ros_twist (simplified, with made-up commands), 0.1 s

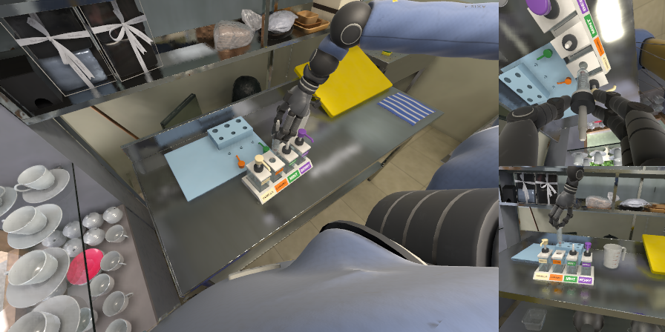R 569 -349 310, 11 36 -93, -95 30 1, 34, tips 0 -29 176, 15 27 178, -15 28 178. Head -24 53. Camera 123 -39 806, 55 -23 -80, -40 -92 0

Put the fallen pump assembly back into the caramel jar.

twist: {linear: {x: -0.002, y: 0.003, z: -0.024}, angular: {x: 0.00, y: 0.00, z: 0.00}}
gripper: {position: 0.019}
thumb: {thumb_x: 0.000, thumb_y: 0.000, thumb_z: 0.000}
index: {index_x: 0.000, index_y: 0.000, index_z: 0.000}
middle: {middle_x: 0.000, middle_y: 0.000, middle_z: 0.000}
head: {pan: 0.00, tilt: 0.00}
